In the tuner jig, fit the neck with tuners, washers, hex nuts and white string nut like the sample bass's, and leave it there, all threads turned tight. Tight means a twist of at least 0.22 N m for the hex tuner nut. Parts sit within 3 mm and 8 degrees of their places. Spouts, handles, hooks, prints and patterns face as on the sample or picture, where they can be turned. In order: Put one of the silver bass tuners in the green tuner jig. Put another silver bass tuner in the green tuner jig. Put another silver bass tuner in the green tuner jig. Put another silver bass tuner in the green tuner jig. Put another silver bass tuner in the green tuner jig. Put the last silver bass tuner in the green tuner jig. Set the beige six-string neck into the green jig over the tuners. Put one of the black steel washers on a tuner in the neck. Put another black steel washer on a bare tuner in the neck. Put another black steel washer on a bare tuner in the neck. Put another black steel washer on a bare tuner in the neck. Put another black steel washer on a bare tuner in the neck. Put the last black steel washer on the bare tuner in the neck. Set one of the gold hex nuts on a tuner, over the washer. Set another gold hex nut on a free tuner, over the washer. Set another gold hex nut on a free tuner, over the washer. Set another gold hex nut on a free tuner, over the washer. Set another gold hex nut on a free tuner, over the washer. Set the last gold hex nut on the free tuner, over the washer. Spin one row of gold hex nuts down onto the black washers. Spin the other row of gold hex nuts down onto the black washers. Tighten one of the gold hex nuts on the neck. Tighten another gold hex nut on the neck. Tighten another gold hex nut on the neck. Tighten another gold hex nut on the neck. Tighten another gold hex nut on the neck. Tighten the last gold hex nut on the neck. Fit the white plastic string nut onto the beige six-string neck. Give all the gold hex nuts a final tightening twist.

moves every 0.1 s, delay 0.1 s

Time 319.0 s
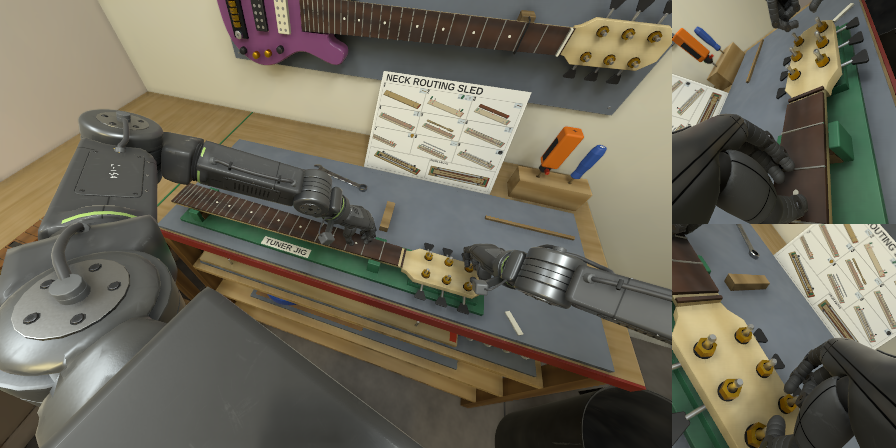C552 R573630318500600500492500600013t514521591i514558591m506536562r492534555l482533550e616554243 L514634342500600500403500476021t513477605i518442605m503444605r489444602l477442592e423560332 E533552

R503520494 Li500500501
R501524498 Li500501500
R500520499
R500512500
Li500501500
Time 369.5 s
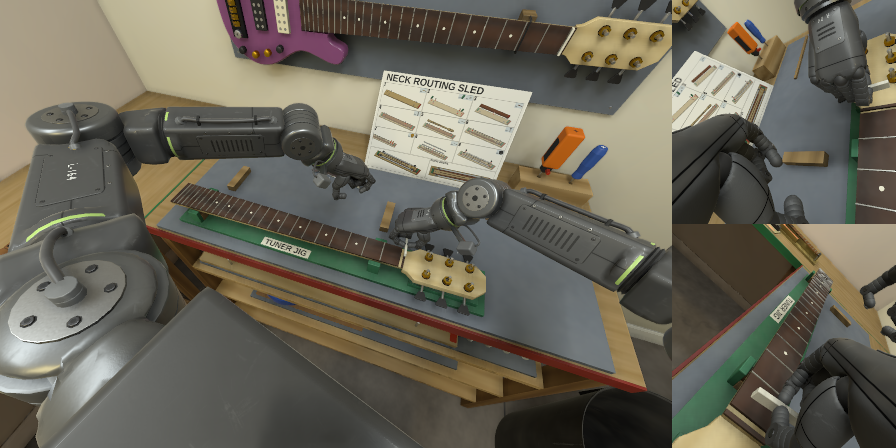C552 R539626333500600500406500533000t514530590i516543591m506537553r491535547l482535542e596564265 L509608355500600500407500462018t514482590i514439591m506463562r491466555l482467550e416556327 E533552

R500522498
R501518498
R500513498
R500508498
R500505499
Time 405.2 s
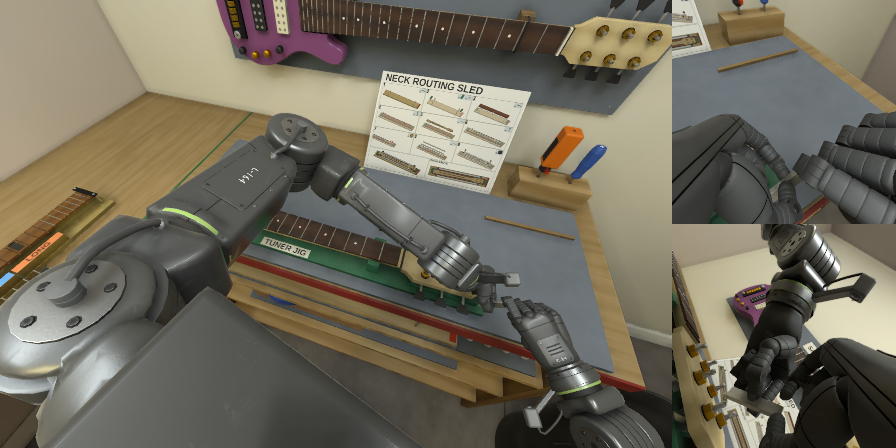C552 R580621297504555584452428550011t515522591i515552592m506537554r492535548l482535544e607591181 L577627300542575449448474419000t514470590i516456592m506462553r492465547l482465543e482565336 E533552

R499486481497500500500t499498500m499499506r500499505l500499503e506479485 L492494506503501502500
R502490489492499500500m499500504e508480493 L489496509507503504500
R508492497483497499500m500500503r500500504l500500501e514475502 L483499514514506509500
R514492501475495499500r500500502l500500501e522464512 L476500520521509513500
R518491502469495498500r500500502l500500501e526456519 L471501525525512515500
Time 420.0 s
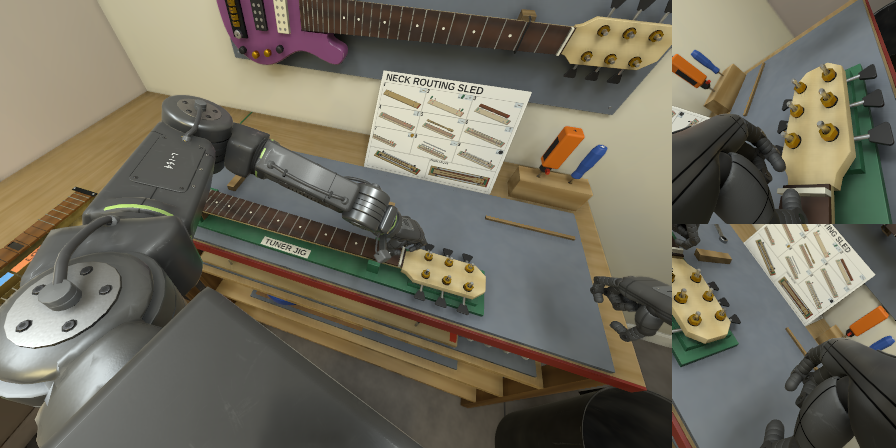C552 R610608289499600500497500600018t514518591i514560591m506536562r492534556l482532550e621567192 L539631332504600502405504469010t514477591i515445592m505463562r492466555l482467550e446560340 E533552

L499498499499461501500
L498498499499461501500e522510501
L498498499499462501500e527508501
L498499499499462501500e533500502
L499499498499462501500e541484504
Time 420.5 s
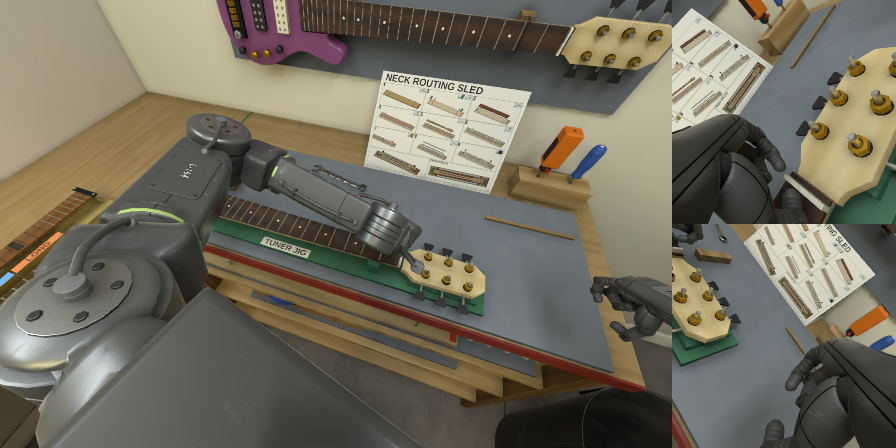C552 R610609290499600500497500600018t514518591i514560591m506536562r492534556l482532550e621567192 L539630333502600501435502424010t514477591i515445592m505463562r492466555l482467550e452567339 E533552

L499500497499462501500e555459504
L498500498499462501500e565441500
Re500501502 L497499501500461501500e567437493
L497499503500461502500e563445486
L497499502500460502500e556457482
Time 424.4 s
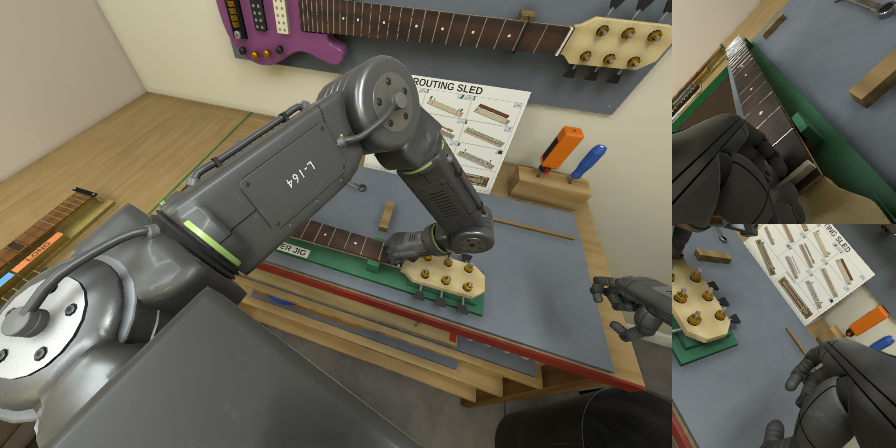C552 R610609290499600500497500600018t514518591i514560591m506536562r492534556l482532550e621567192 L538637333500600500594500467002t514471590i515451591m505463562r492466555l482467550e508541323 E533552

Lt500497500i500504500
Lt500496500i500504500
Lt500496500i500504500
Lt500499499i500502499
Lt501496497i501505497m500500498r500500498l500500498
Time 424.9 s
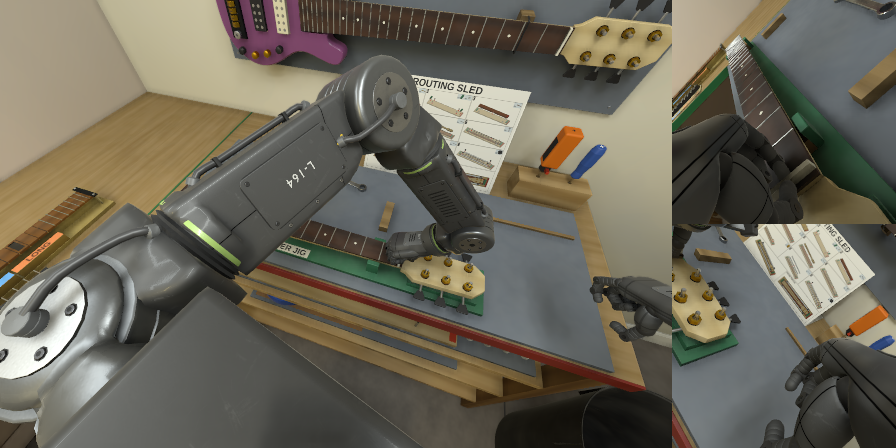C552 R610609290499600500497500600018t514518591i514560591m506536562r492534556l482532550e621567192 L538637333500600500594500467000t514469591i516455592m505463562r492466555l482467550e508541323 E533552

Lt501492495i501507495m500500497l501500498
Lt501493496r500500497
Lt501491496i502508496m500500497l501500498
Lr500500498
Lm500500497r500500498l500500498
Lr500500498l500500498
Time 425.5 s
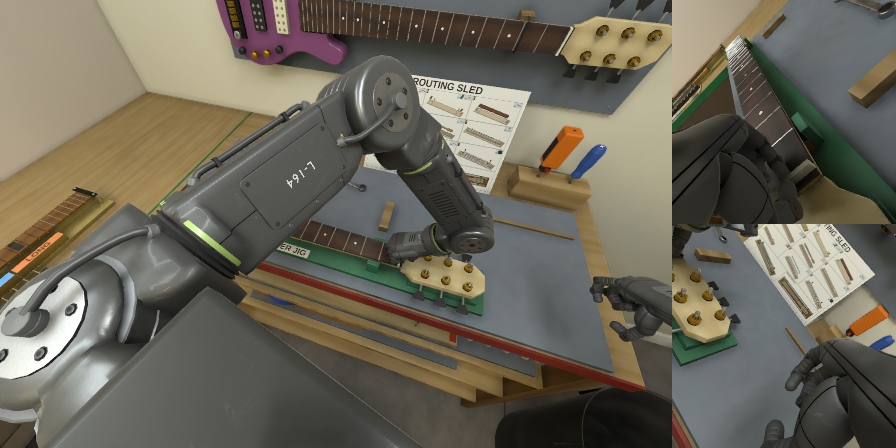C552 R610609290499600500497500600018t514518591i514560591m506536562r492534556l482532550e621567192 L538637333500600500594500467000t514469590i516456591m506463558r492466552l483467547e508541323 E533552

hold
Lm500500498r499500498l500500498
L499498500
L499496500
L499492500m500499498r500499499l500499499
L498488500
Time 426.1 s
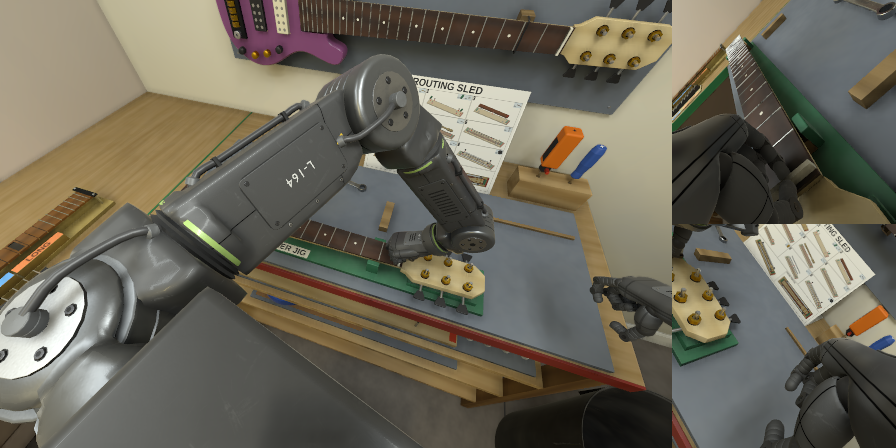C552 R610609289499600500497500600018t514518591i514560591m506536562r492534556l482532550e620567192 L538637333500600500594500467000t515469591i516456592m506463554r491466549l482467544e508540323 E533552

L498485499e500489498
L498484499500503500500e498488499
L499482499500510500500r500499499l500499500e494488502
L499482499500517500500e491488504
L499485500500524500500
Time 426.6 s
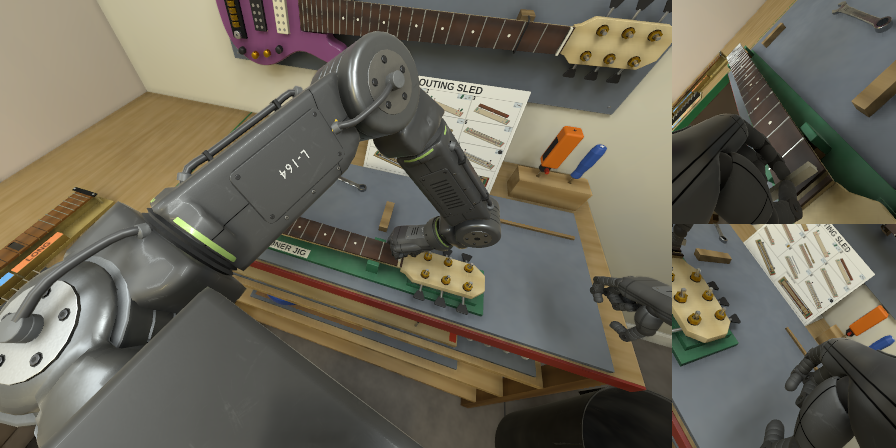C552 R610609289499600500497500600018t514518591i514560591m506536562r492534556l482532550e620567192 L538631332500600500592500461000t514469591i516456592m506462553r492465548l482465543e507536323 E533552

L499488500500528500500
L499491499500529500500
L498493499500530500500
L498494499500530500500
L498494499500530500500
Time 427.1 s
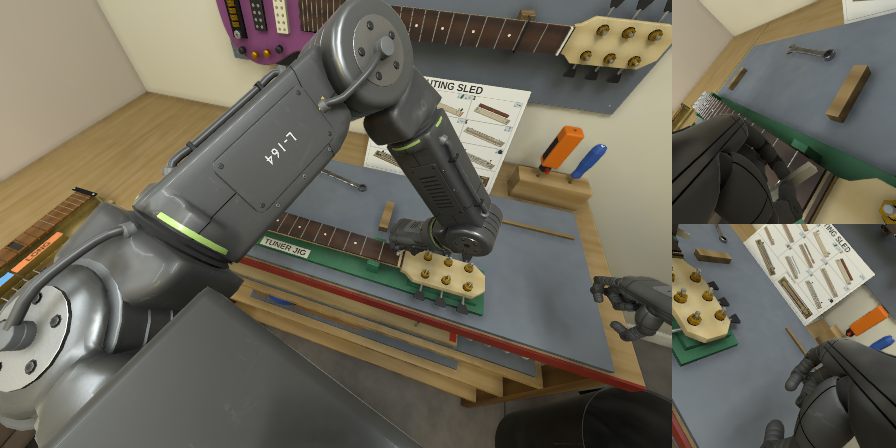C552 R610608290499600500497500600018t514518591i514560591m506536562r492534556l482532550e621567192 L538626332500600500570500429000t514469591i516456592m506462553r492464547l482465543e503529323 E533552

L499494500500530500500e489490504
L498495499499530500500e483495510
L498495500500530500500e480498513
L498495499500530500500e476502516
L499495499500530500500e472506519
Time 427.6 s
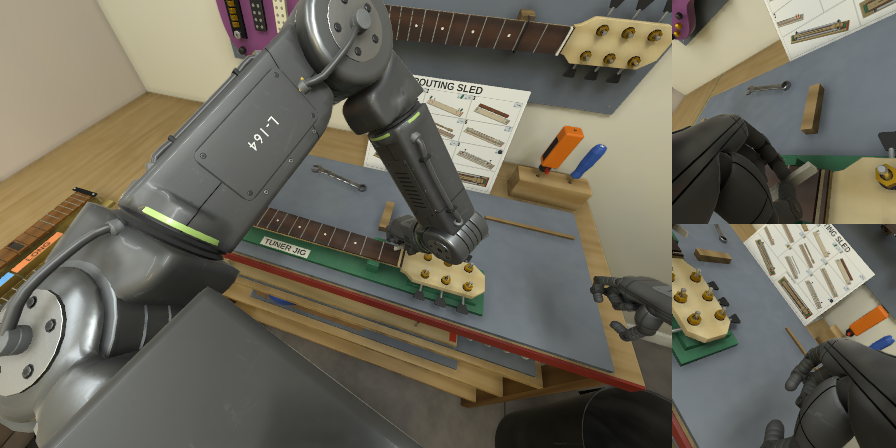C552 R610609290499600500497500600018t514518591i514560591m506536562r492534556l482532550e621567192 L538624332500600500534500406000t514469591i516456592m506462553r492464547l482465543e498525326 E533552

L499496500500530500500e471509519
L499496500500529499500
L499497500500529499500
L499497499500530499500e476500510
L499498499500530500500e471507513
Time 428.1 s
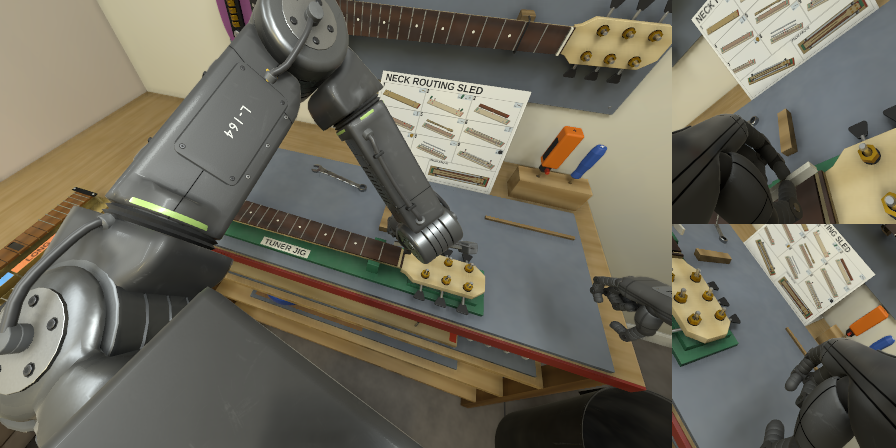C552 R610609289499600500497500600018t514518591i514560591m506536562r492534556l482532550e621567192 L538623332500600500493500400000t514469591i516456592m506462553r492464547l482465543e488527332 E533552

L498499499500530500500e464515517
L498500500500530500500e461520517
L499500500500530499500e459523516
L499501500500530499500e458524514
L500501500500530499500e460524511
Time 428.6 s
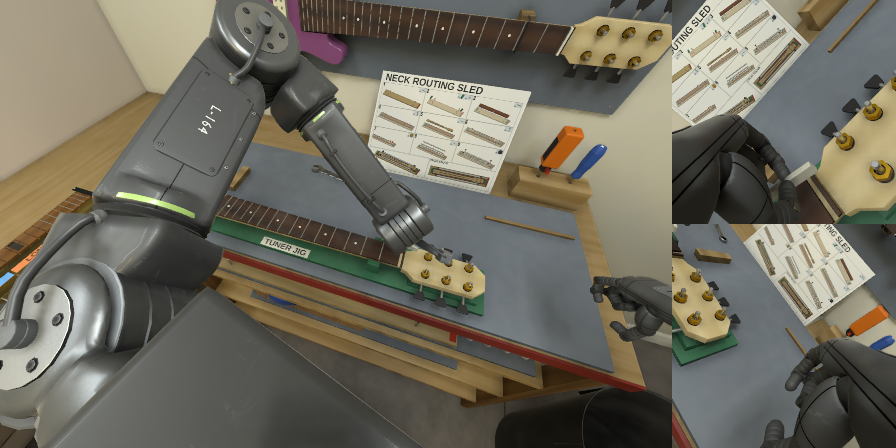C552 R610609289499600500497500600018t514518591i514560591m506536562r492534556l482532550e621567192 L539623332499600500452500413000t514469591i516456592m506462553r492464547l482465543e474532337 E533552

L499502500500530500500e461523509
L499503500500530500500e465523506
L499503500500530499500e467521504
L500504500500530499500e472521502
L500504500500530499500
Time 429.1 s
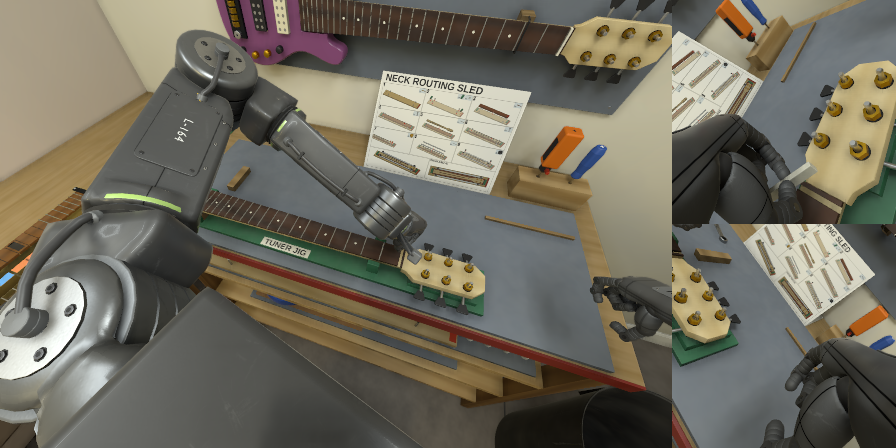C552 R610609289499600500497500600018t514518591i514560591m506536562r492534556l482532550e621567192 L539624332499600500420500441000t514469591i516456592m506462553r492464547l482465543e459541341 E533552

L500504500500530499500e485504500
L500504499500530500500e490500500
L500505499500530500500e494500500
L500505499500530500500e499499500
L500505499499530500500e504495500
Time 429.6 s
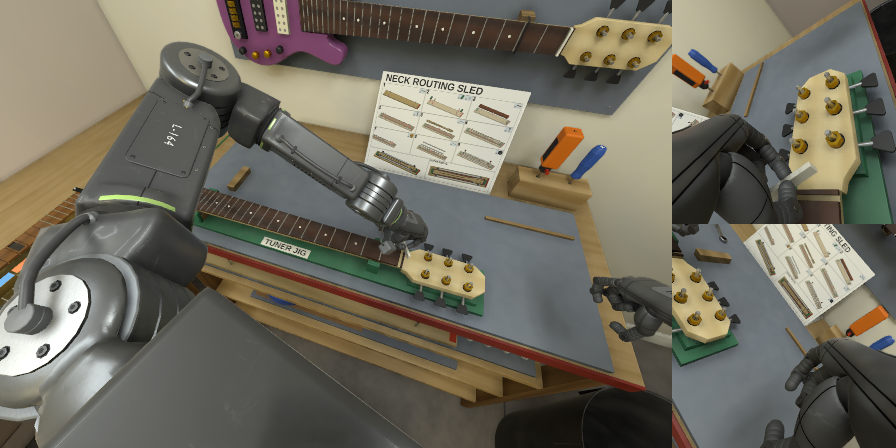C552 R610609289499600500497500600018t514518591i514560591m506536562r492534556l482532550e621567192 L539626332499600500402499479000t514469591i516456592m506462553r492464547l482465543e453544341 E533552

L500504500500527499500e508492500
L501502500500518499500e508494500
hold
hold
hold
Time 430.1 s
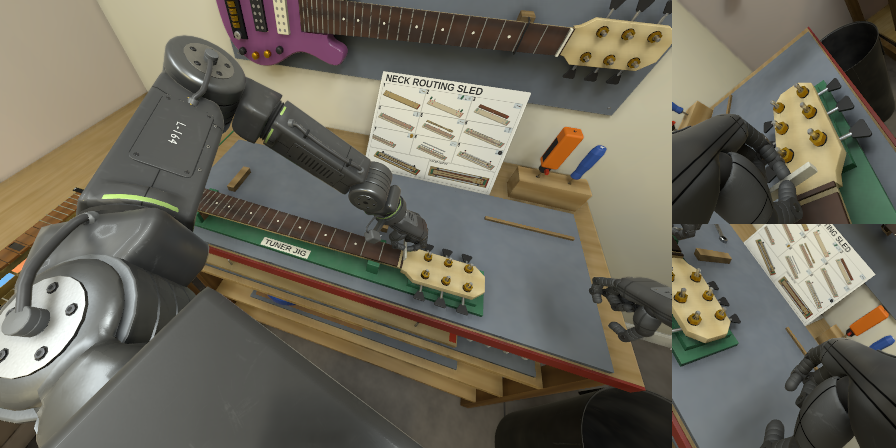C552 R610609289499600500497500600018t514518591i514560591m506536562r492534556l482532550e621567192 L540628332500600500400500507000t514469591i516456592m506462553r492464547l482465543e455543341 E533552

L498500499
hold
L499500499500501500500
L499502499500508500500e503502500
L500505499500517500500t503492496i502508495r500499499e501513501
L500511499500521500500e498524502
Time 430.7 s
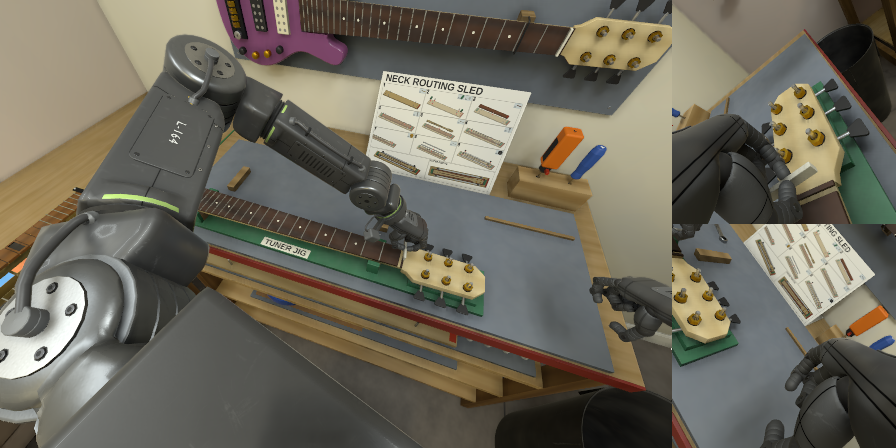C552 R610609289499600500497500600018t514518591i514560591m506536562r492534556l482532550e621567192 L540628332500600500401500512000t514469591i516456592m506462553r492464547l482465543e455542341 E533552

Re500500501 L500515499500520499500e499530502
L499516499500514499500
L498514499
L499508499
hold
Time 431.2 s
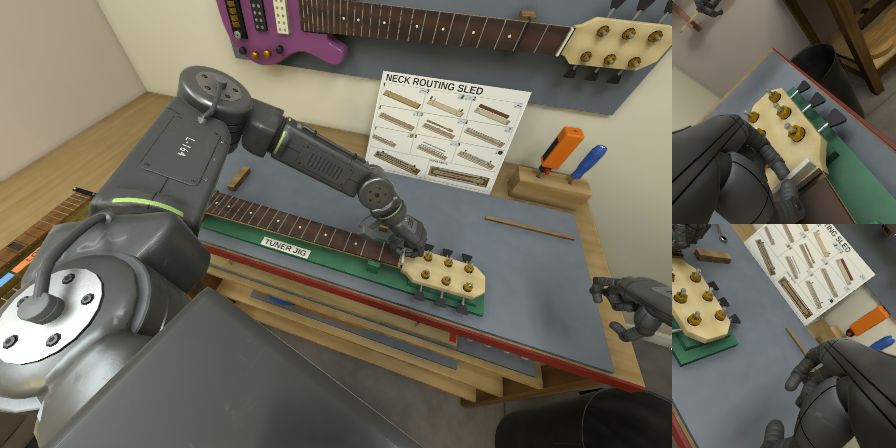C552 R610609289499600500497500600018t514518591i514560591m506536562r492534556l482532550e621567192 L540634332500600500405500533000t516469591i516456592m506462553r492464547l482465543e455551341 E533552

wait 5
L498500499
hold
hold
hold
L499501501501503499500
L499503502501505498500t500492496
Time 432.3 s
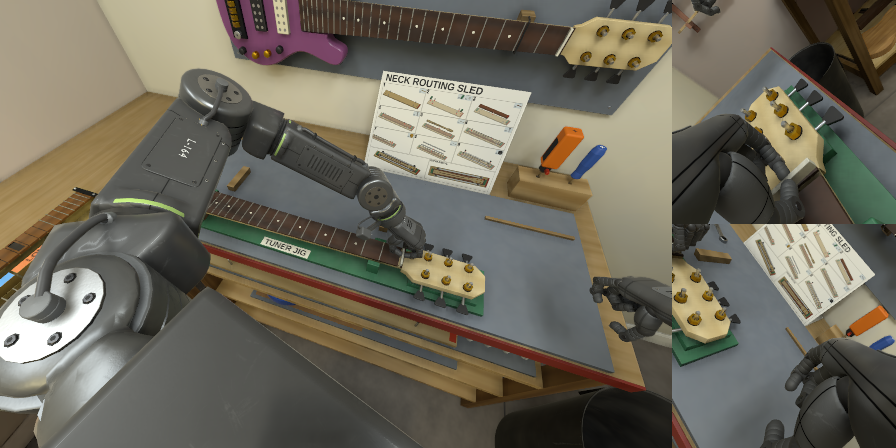C552 R610609289499600500497500600018t514518591i514560591m506536562r492534556l482532550e621567192 L540635332500600500406500533000t516469591i516456592m506462553r492464547l482465543e455552341 E533552

L499505501501505498500
L499504500
L499504499
hold
L499501499
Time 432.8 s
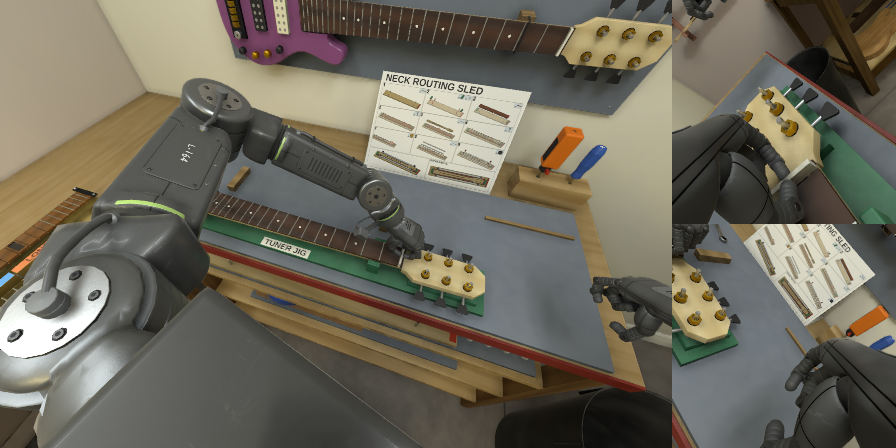C552 R610609289499600500497500600018t514518591i514560591m506536562r492534556l482532550e621567192 L540636333502600501407501538000t515469591i516456592m506462553r492464547l482465543e454555341 E533552

L498501500
hold
L497501500
hold
hold
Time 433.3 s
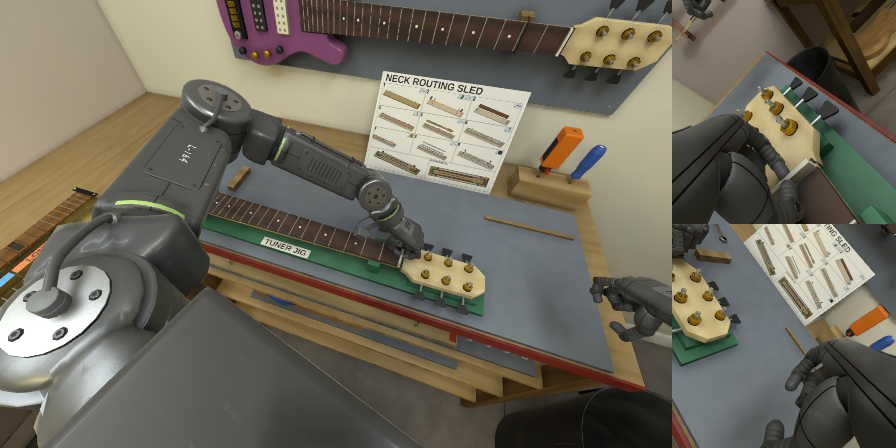C552 R610609289499600500497500600018t514518591i514560591m506536562r492534556l482532550e621567192 L540637333502600501407502538000t515469591i516456592m506462553r492464547l482465543e454556341 E533552

hold
L499502499
hold
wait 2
L500500499
L500499499
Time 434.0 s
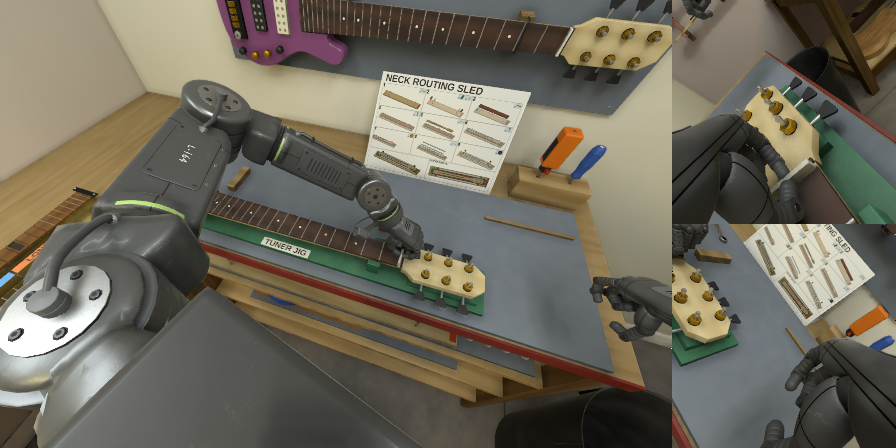C552 R610609290499600500497500600018t514518591i514560591m506536562r492534556l482532550e621567192 L539637333502600501407502538000t515469590i516456592m506462553r492464547l482465543e454556341 E533552

L500498499
L501498499
hold
hold
hold
L499499499
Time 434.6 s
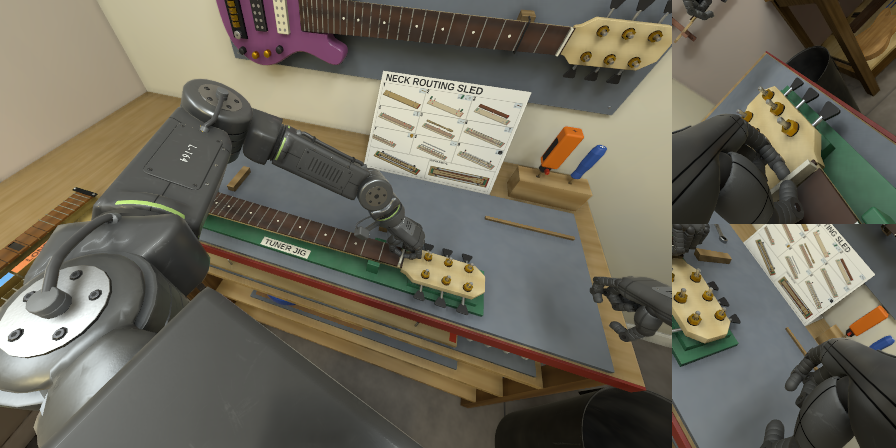C552 R610609289499600500497500600018t514518591i514560591m506536562r492534556l482532550e621567192 L540636333502600501407502538000t515469591i516456592m506462553r492464547l482465543e454555341 E533552

hold
hold
L499499498499498498500
L498500498497496497500
hold
L498500499
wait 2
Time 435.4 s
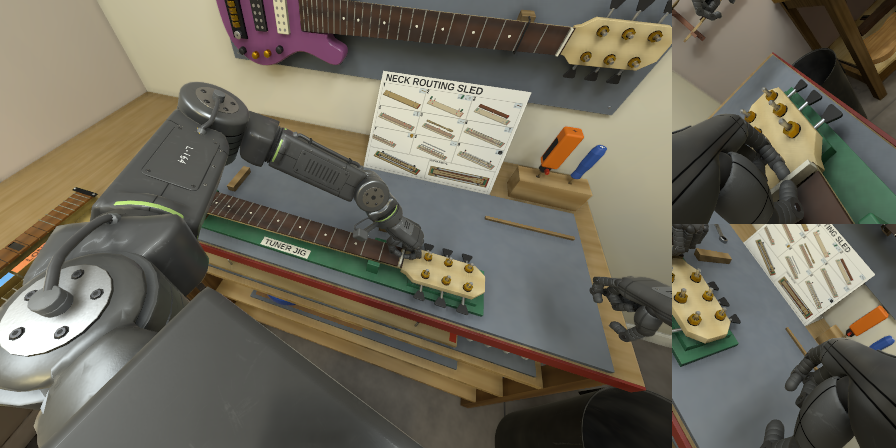C552 R610609289499600500497500600018t514518591i514560591m506536562r492534556l482532550e621567192 L540636333505600498406505534000t515469591i516456592m506462553r492464547l482465543e453556341 E533552

L499500499500499499500
L499500499500498499500
hold
L499500500500499499500
hold
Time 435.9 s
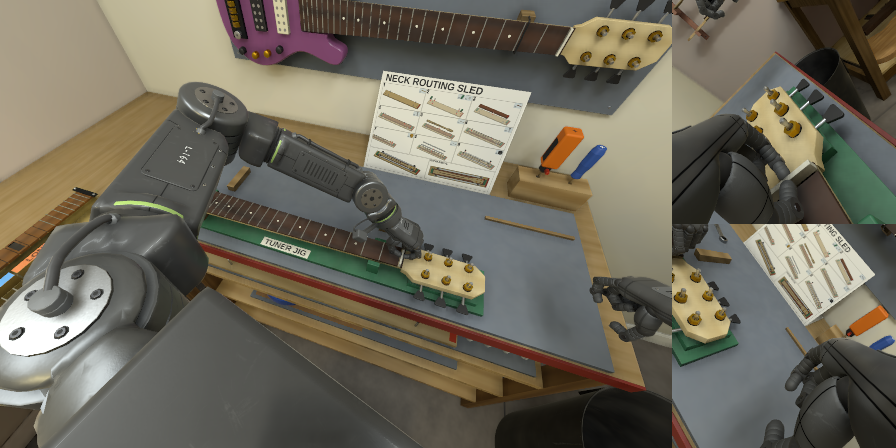C552 R610609289499600500497500600018t514518591i514560591m506536562r492534556l482532550e621567192 L540636333505600498406506533000t515469591i516456592m506462553r492464547l482465543e452556341 E533552

L499501500
hold
L499501499
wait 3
L498501499
hold
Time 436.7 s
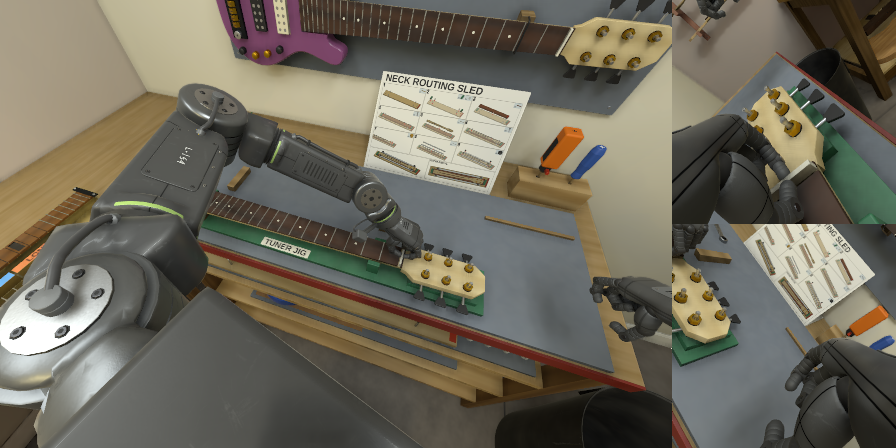C552 R610609290499600500497500600018t514518591i514560591m506536562r492534556l482532550e621567192 L540637333506600498406506533000t515469591i516456591m506462553r492464547l482465543e452557341 E533552

hold
L498501499
hold
hold
L498501499
L497501499
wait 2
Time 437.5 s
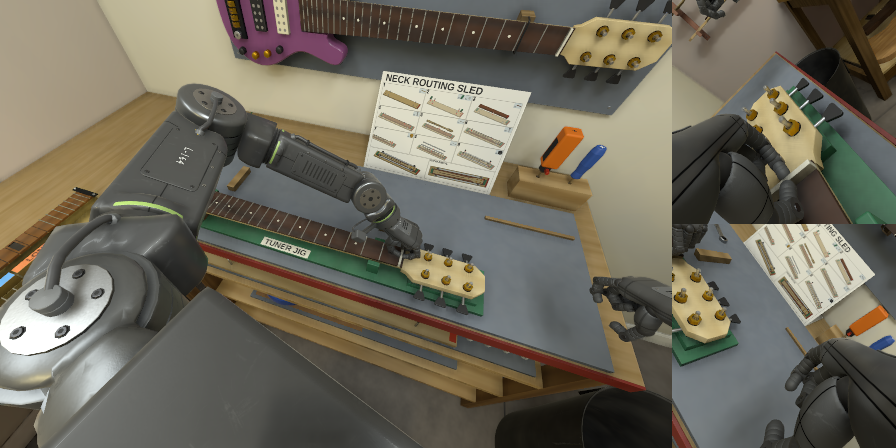C552 R610609289499600500497500600018t514518591i514560591m506536562r492534556l482532550e621567192 L539637333506600498406506533000t515469591i516456592m506462553r492464547l482465543e452557341 E533552

L498500500
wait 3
Lt500496498i501504497
Lt500501500i500501500
Li500499500
Lt500502500i500498500
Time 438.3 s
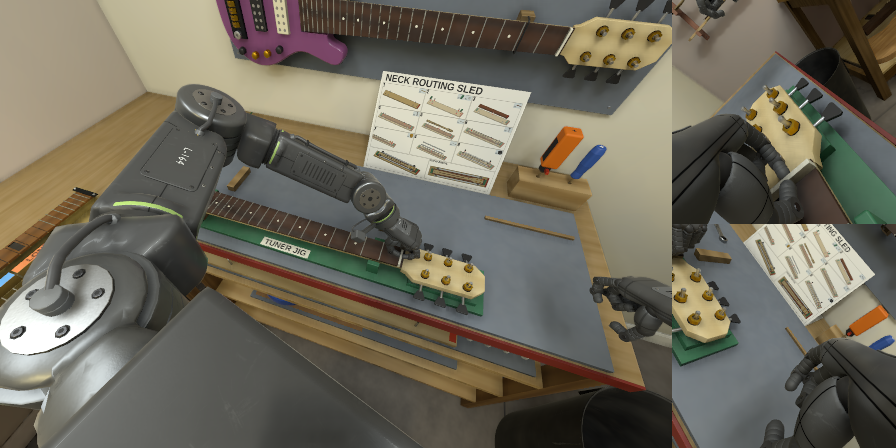C552 R610609289499600500497500600018t514518591i514560591m506536562r492534556l482532550e621567192 L539637333506600498406506533000t515469590i516455592m506462553r492464547l482465543e451557341 E533552

L499499499t500502500i500498500
Lt500503500i499497500
Lt499508500i498490500m500501504r500501503l500501502
Lt500506500m500500505l500502503
Lt500503500i499494500m500500505r500502506l500502505
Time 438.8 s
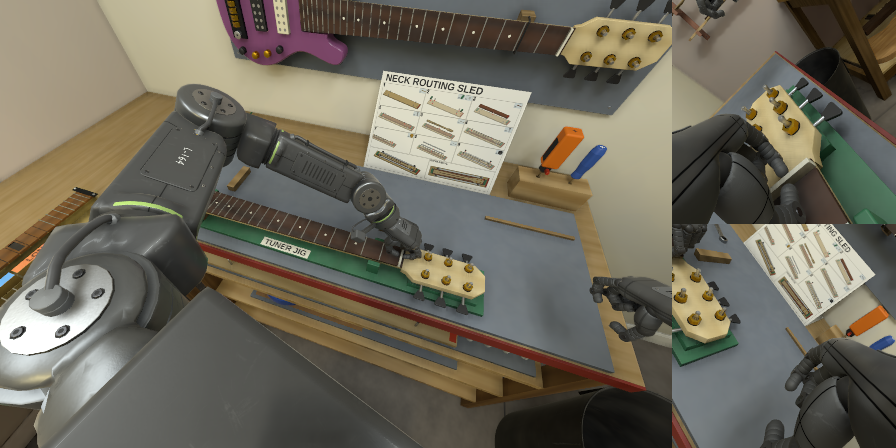C552 R610609289499600500497500600018t514518591i514560591m506536562r492534556l482532550e621567192 L539637333506600498406506533005t515474591i515450592m506463554r492464547l482465544e451557341 E533552

Lm500500505r500500503
Lm500501504r500500503l501500503
L499500499m500501503r500500502
L499499499
L499498499r500500501l500500501
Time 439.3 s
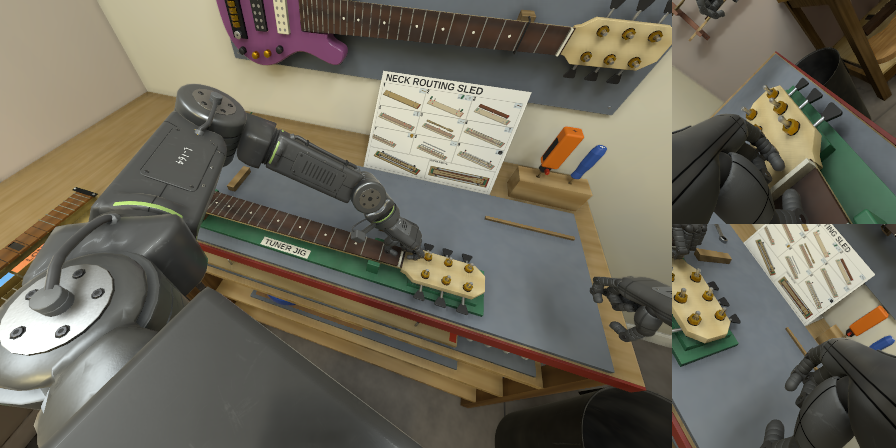C552 R610609289499600500497500600018t514518591i514560591m506536562r492534556l482532550e621567192 L539637333506600498406506533011t515477591i514444592m506464562r492465554l482467549e451557341 E533552

L499493499r500500501
L499485499
L499482499r500501501e499488501
Re500502503
hold
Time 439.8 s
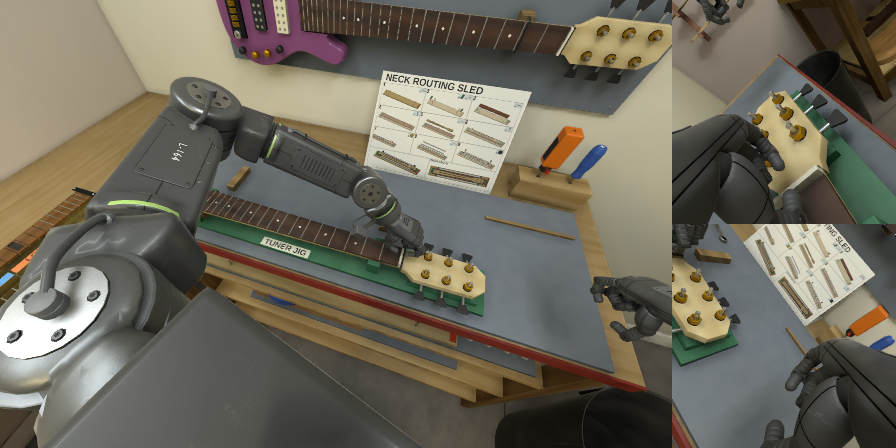C552 R610608289499600500497500600018t514518591i514560591m506536562r492534556l482532550e621567192 L539632333506600498406506533011t515477591i514444592m506464562r492466555l482467550e451554341 E533552

hold
hold
hold
L499499499500496500500t500497500i500503500
L499499499500491500500t500495500i501505500e502493501
L499500499500483501500i501505500e505486501
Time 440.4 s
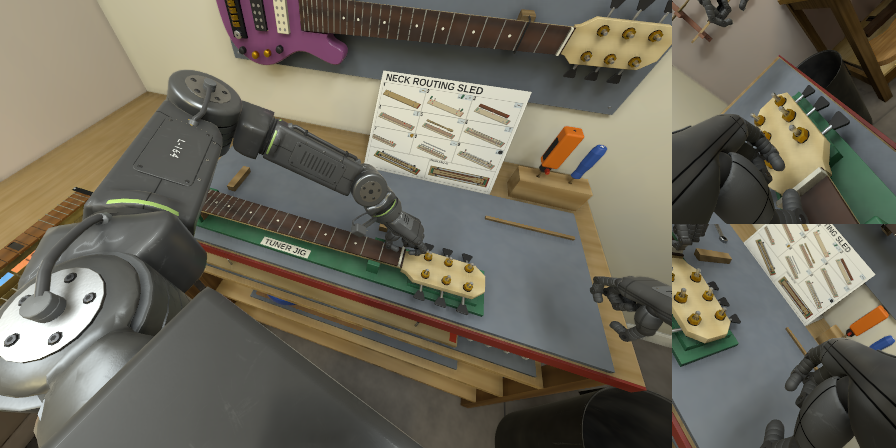C552 R610609289499600500497500600018t514518591i514560591m506536562r492534556l482532550e621567192 L539632333506600498405506532010t515477591i514444592m506464562r492466555l482467550e451552341 E533552

L498500498499477501500i501505500e502492500
L498500497499471501500i500505500
L499500497499467501500t500499500i500505500
L500498500499464500500t500498500i501505500
L499498502500463500500t500497500i501505499
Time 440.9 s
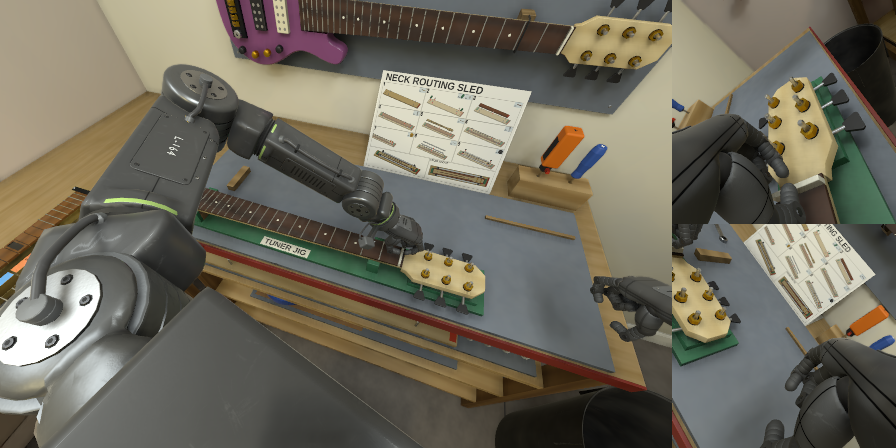C552 R610608289499600500497500600018t514518591i514560591m506536562r492534556l482532550e621567192 L539632332504600499400504501001t515472591i515452592m506464562r492466555l482467550e449552341 E533552

L499499502500463500500t500496500
L499499501500463500500t500496500e504523497
L500500500500464501500t500496500i500501500
L500499499500464501500t500495500
L499500499500464501500t500498498i500502499
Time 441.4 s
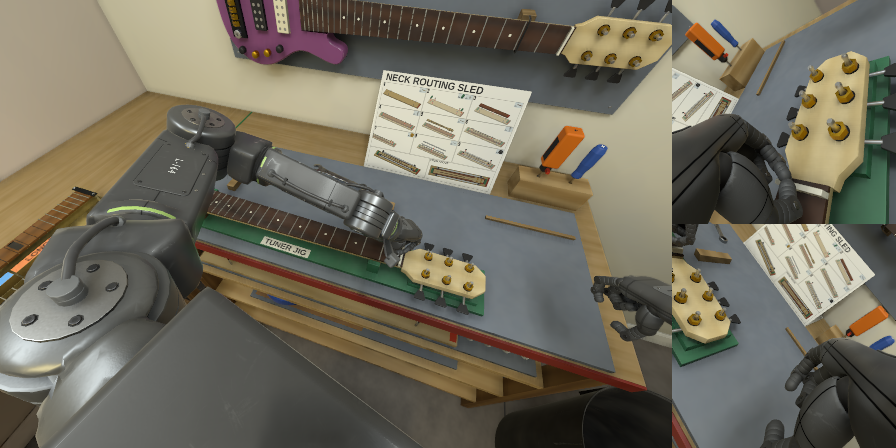C552 R610608289499600500497500600018t514518591i514560591m506536562r492534556l482532550e621567192 L539632333503600500413503451000t515467591i516457592m506464562r492466555l482467550e447564339 E533552

L498500499500464501500t501494496i501507496m500500498r500500497l500500498e523514499
L498501499500464501500t501498498i501504498m500500497l501500498e529505501
L499501498499465501500l501500498e535496502
L500501498499466502500m500500498r500500498l500500498e547471505
L500501499499467502500t500497499m500499498r500499498e555453504
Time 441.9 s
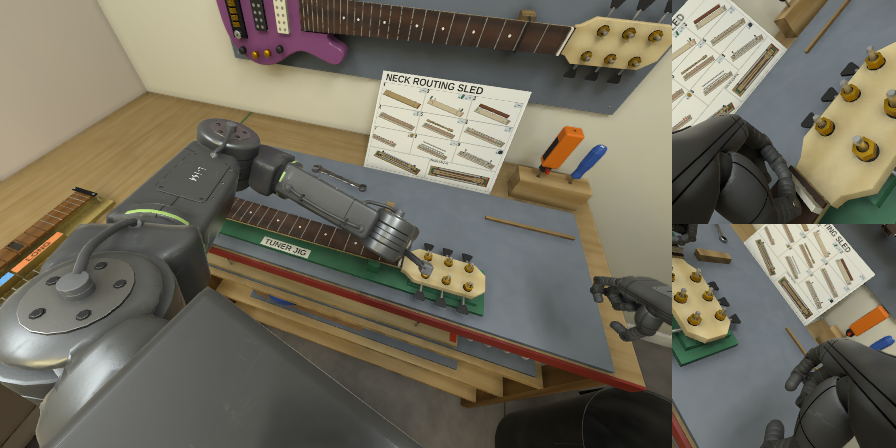C552 R610609289499600500497500600018t514518591i514560591m506536562r492534556l482532550e621567192 L539633333502600500447501415000t515467590i517458591m506464559r492466553l483467548e457568339 E533552

L498501501500475502500t500498499i500502499l500499499e548456501
L497502502501485501500e531469499
hold
hold
L498500500
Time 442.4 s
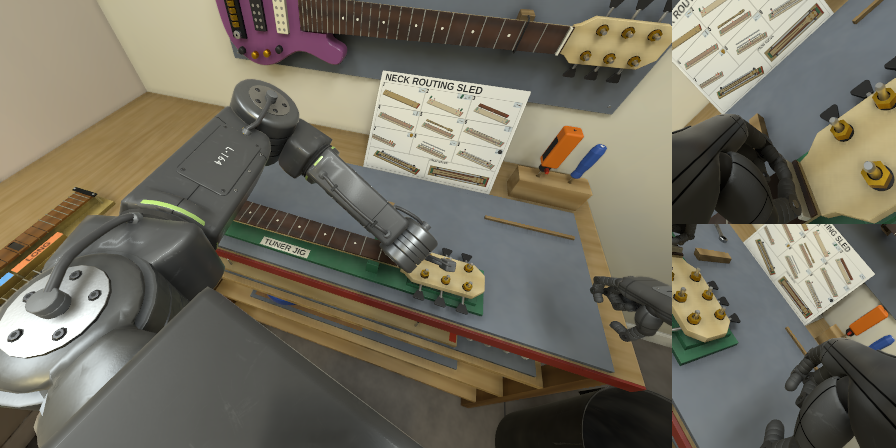C552 R610609289499600500497500600018t514518591i514560591m506536562r492534556l482532550e620567192 L538634333500600500476500403000t514467591i516458591m506463557r492465551l482466546e471555340 E533552

hold
hold
hold
L499502499500499500500
L499506500i500501499
